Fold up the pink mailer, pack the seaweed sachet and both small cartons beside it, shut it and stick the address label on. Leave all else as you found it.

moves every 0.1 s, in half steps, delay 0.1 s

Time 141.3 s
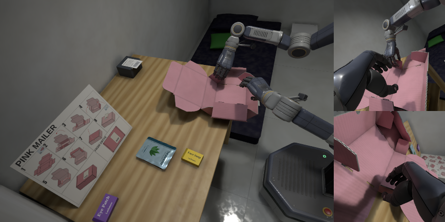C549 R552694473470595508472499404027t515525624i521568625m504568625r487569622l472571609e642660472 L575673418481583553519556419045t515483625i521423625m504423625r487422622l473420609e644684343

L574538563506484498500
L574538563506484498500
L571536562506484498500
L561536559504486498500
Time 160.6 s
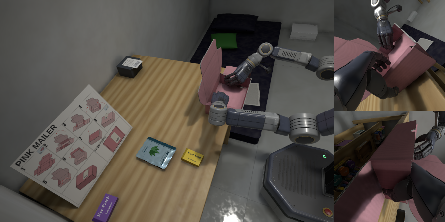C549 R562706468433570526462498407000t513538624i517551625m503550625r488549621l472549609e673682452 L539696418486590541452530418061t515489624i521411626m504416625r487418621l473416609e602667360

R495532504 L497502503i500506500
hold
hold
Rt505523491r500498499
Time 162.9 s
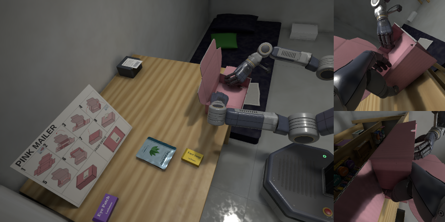C549 R562706468432569526462497407000t514537624i521550626m504550625r488549622l473549609e672682452 L538697419486590540452529418054t515487624i521418626m504419625r487418621l473416609e601667360

hold
L498512501500498506500t500495500m500505500r500505500l500505500
L498522496499498513500
L498522494499498513500m500505500r500505500
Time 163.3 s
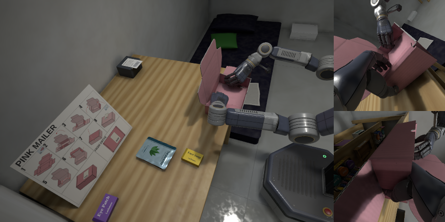C549 R562706468432569525463497407000t514537624i521550625m504550625r488549622l473549609e672682452 L538697419484590541452529417053t515487624i521418626m504420625r487419621l473417609e602668360

L496520495500498511500t500496500i501500500m500505500r500505500l500504500
L494516496500498511500m501500500r500505500l500504500
L492514497500498511500t500497500m500499500r500505500l500504500
L492512497500498511500t500496500m500499500r500505500l500504500
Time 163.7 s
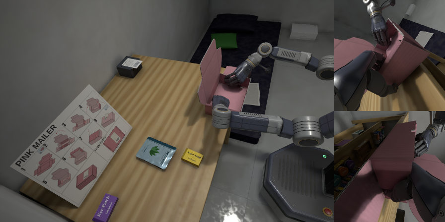C549 R562706468432569525463497407000t514537624i521550625m504550625r488549622l473549609e672682452 L538701417475588541450524417045t515481624i521418626m504424625r488426622l473423609e606671359

L494512496501498508500i499500500r500505500l500505500
L494508496500500506500t500496500r500500499
L494502496t500496500r500499500l500505500
L495500498l500505500
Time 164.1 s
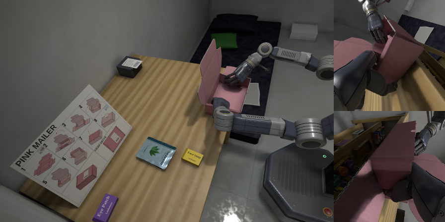C549 R562706468432569525463497407000t514537624i521550625m504550625r488549622l473549609e672682452 L536703416469586541449522417042t515477624i521417626m504422626r487428622l473429609e608672358

L496498500t500497500l500505500
L496498500t500497500r500501500l500505500
Lt500497500l499500500
Lt499497500l500499500
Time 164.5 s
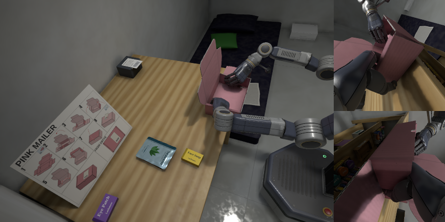C549 R562706468432569525463497407000t514537624i521550625m504550625r488549622l473549609e672682452 L536702416469586541449521417039t516473624i521417626m504421626r487426622l473433609e607672358

Lt499497500
Lt500497500
Lt500497500
Lt500497500
hold
Lt500497500
Lt500497500
Lt500497500
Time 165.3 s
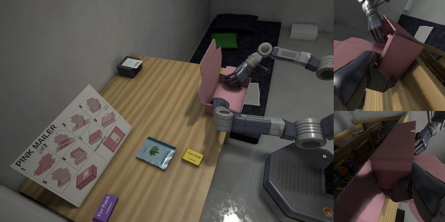C549 R562706468432569525463497407000t514537624i521550625m504550625r488549622l473549609e672682452 L536702416469586541449521417032t515467624i521417626m504421626r487426622l473432609e607672358

Lt500497500
Lt500497500
Lt500497500
Lt500498499i500502500m500502499r500499499l500491500
Lt501491497i500506500m500504499
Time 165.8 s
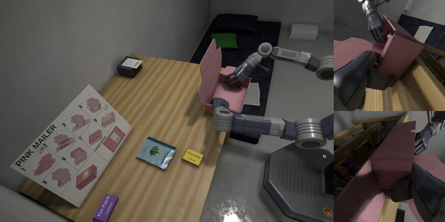C549 R562706468432569525463497407000t514537624i521550625m504550625r488549622l473549609e672682452 L536702415469586541449521417029t515463625i521417626m504421626r487426622l473432610e607672358

Lt501485493i500509499m500506498r500500499
R497532503502502504500 Lt501485494i500509499m500507499r500502500l500498500
R495532504502504506500 Lt502486494i500507499m500506499
R493532505504504505500 Lt502488496
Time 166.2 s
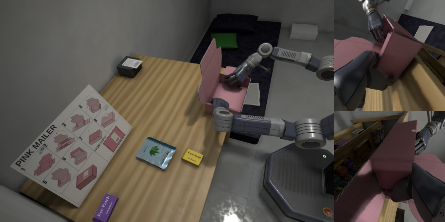C549 R562706468432569526462497408000t514537624i521550625m504550624r488549622l473549609e673682452 L535702415469586541449521416019t515458622i521423625m504425625r487426621l473423610e607672358

R492532506505506507500 Lm500504499r500502500l500499500
R490534506503506507500 Lt503489496i500503499
R490532506503506507500 Lt503488496r500502500
Li500503500m500504500l499499500
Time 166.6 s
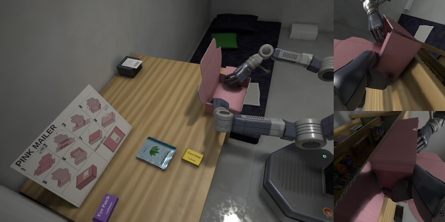C549 R561706468432567530458497409000t515537624i521550625m504550624r488549622l473549609e674682451 L535702415468586541450521416014t515456622i521427624m504428624r487428621l473422610e607672357

Lr500502500
Lt503488495
Lt503487495i500503500m500504499r500502500
Lt503486495
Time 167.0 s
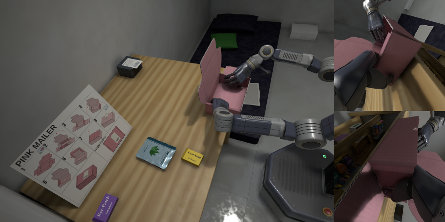C549 R561706468432567531457498410000t515536624i521549625m504550624r488549622l473549609e674683450 L535702415468586541450521416012t515456623i521428625m504430625r487430621l472422610e607672357

Lr500502500
Lt503485494i500502499
Lm500503499r500502500
hold
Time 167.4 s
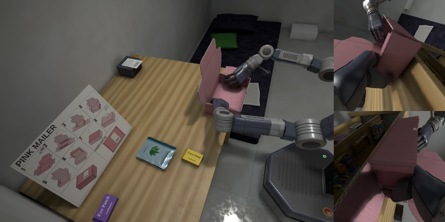C549 R561706468432567531457498410000t515536624i521549625m504550624r488549622l473549609e674683450 L535702415468586540450521416010t515455623i521430624m504431625r487431622l472422610e607672357

Lr500503499
Lr500502499
hold
L502502506
L502502504
Li500502500m500503499
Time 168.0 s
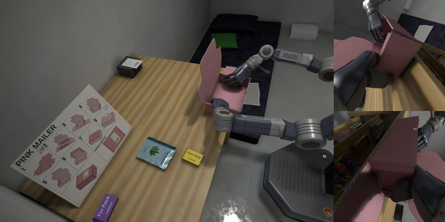C549 R561706468432567531457498410000t515536624i521549625m504550624r488549622l473549609e674683450 L535702414468586540450521416009t515455623i521430624m504431625r487431621l472422610e607672357

L502500504
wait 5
Lt504486494r501502499
hold
hold
L500504506495494509500t504482493i500504500m500504499
L500506511489488520500t506471485i499511498m500508498r500504499
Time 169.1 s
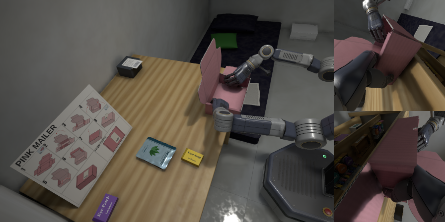C549 R561706468432567531457498410000t515536624i521549625m504550624r488549622l473549609e674682450 L535702414468586540450520416008t515455623i521430624m504432625r488432621l472422610e607672357

R494532507 L502508514486488523500t506469481i499512497m500508497r500505499l500501500
L502508516486488523500t505468481i500512497m500510497
L504506514491492515500r500505499
L503506512r500506498
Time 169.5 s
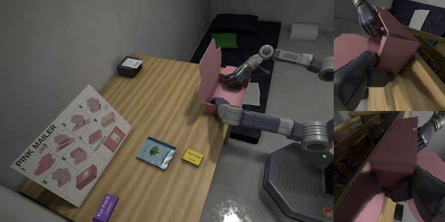C549 R561706468433567531456498410000t515536624i521549625m504550624r488549622l473549609e674682450 L534703415451583527456504410003t516452622i520433624m504433624r488432621l472422610e615676357

hold
hold
hold
L501512508498498501500
L501520508497496503500
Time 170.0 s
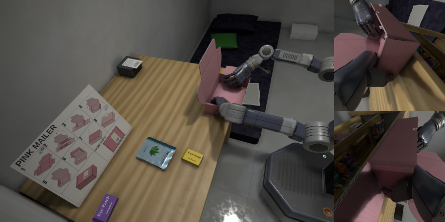C549 R561706468433567531456498410000t515536624i521549625m504550624r488549622l473549609e674682450 L534703415448582526457502410003t516452623i521434624m504434624r488433621l472422610e616677356

L499526509495496504500
L499530509495496504500
L499536507495496504500t505466479i499513496r500503500
L499542507497498503500
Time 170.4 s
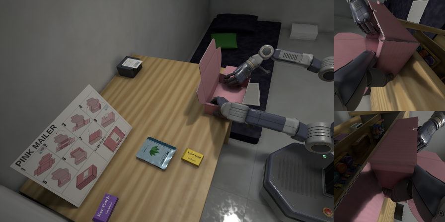C549 R561706468433567531456498410000t515536624i521549625m504550624r488549622l473549609e673682451 L534703415444580523460499408003t515452623i521434624m503434624r487433621l472422610e618677356

L499546507498500501500
L496548506498502501500
L496548506
Lr501505499
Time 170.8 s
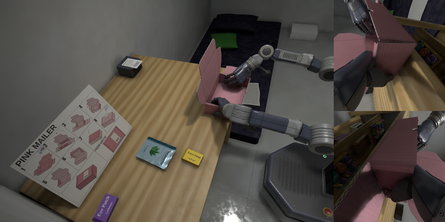C549 R561706468433567531456498410000t515536624i521550625m504550625r488549622l473549609e673682451 L534704415440576524460499408003t513452622i520434624m503433624r487432621l472422610e620678355

hold
hold
L498548505t506473485i500509498m501507498r501504499
L498550505t505480490i501505499m501505499r500503499
L498552505t505484493i501503499m501504499r500502500
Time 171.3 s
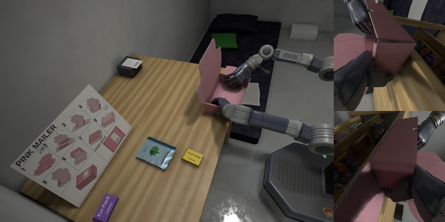C549 R561706468433567531456498410000t515536624i521550625m504550625r488549622l473549609e673682451 L534704415440577524461499408003t512452622i520434624m503433624r487433621l472422610e620679355

L499552503t505487495i501501500m501503500l500499500
Lt505489496i501500500m500502500r500501500
Lt505490497i500499501r500502500
Lt504491497m500501500l500499500
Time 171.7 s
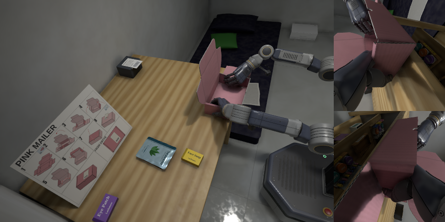C549 R561706468432567531456498410000t515536624i521550625m504550625r488549622l473549609e673682451 L535705415442578523461498408005t512453623i521433624m504433625r487433622l472422610e619678355

Lt504492497i500499500
Li500499500
Ll500499500
Lt504493497i500499500
Lt504493498i500499500l500499500
L498546501t504491497l500499500
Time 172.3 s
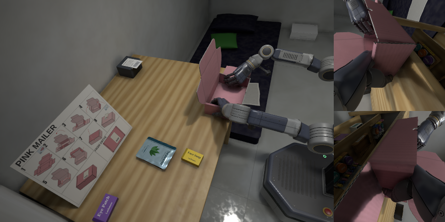C549 R561706468432567531456498410000t515536624i521550625m504550625r488549622l473549609e673682451 L535705415443579523461498408008t512455623i521431625m504433625r487433622l472420610e619678355

L498548501t505489497i500501500
L497552499t504489496m500502499l500499500
L497556499
L497558497l500499500
L497562497
L497564497l501499500
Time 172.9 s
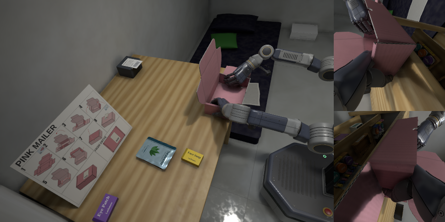C549 R561706468432567531456498410000t515537624i521550625m504550625r488549622l473549609e673682451 L535705415443579522462498408007t511454623i521432625m504433625r487433622l472419610e619678355

L497564497t505489496l501499500
Ll500499500
Ll500498500
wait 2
L495562493t506480491i500506499m500504499r501503499l500499500
L494562490t508468482i499513496m501508497r501505499
L491560489t509465479i499514496m501509497r501506498l500501500
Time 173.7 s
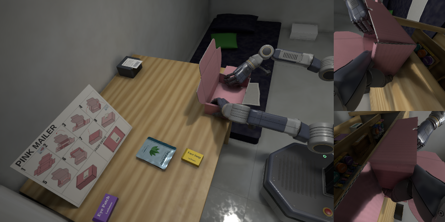C549 R561706468432567531456498410000t515537624i521550625m504550625r488549622l473549609e673682451 L535706415443580522462498408006t511454623i521433624m504433624r487433622l472416610e619678356

L490558487t509464479i499513495l500501500
Lm500509497
hold
hold
Lr500506498
